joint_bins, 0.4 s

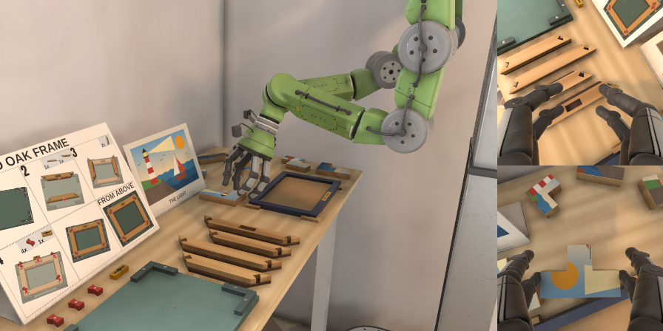R joints -27 -9 51 39 136 74 -56, 561 -51 82, 45 -17 -88, -34 -94 0, 126, tips 18 -72 146, 18 72 147, -18 64 146, -18 -66 146. L joints -5 -9 2 110 119 111 -64, 437 271 130, 24 40 -88, 86 -50 0, 49, tips 18 33 146, 18 -32 147, -18 -32 147, -18 32 147. Torso joints 845. Base. Camera -17 1226 570, 39 -86 -34, -91 -42 2

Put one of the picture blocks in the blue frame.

116 157 111 110 88 187 213 255 128 128 128 128 128 128 128 128 128 128 128 128 128 128 128 128 128 128 128 99 128 128 128 128 128 128 128 128 128 128 128 128 128 128 128 128
